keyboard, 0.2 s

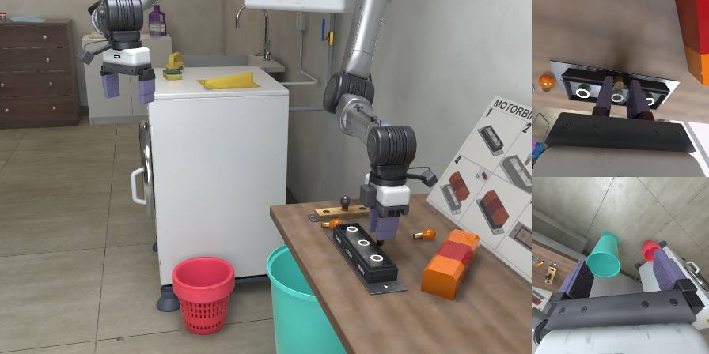R -301 259 1192, 0 100 0, -86 0 51, 94. L 237 470 957, 0 100 0, 22 0 -98, 24. Base. Camera 532, 1 35 94, 100 -2 0

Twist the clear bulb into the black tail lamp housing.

L> r12 x2
